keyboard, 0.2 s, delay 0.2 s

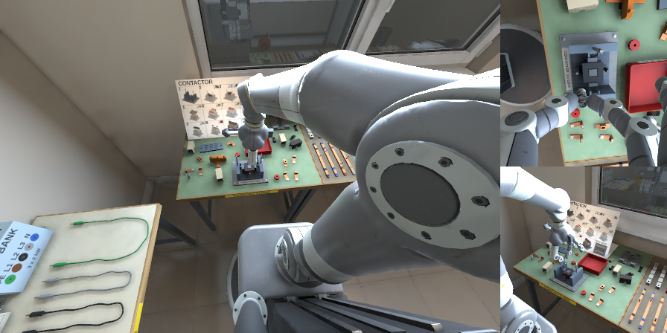R 6 529 414, -3 100 8, 0 -8 100, 10, tips 0 -19 175, 30 99 175, 0 14 178, -30 94 177. Base. Head -3 56. Camera 703, 0 83 56, 100 0 0

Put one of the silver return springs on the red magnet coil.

> f29 q2 x10
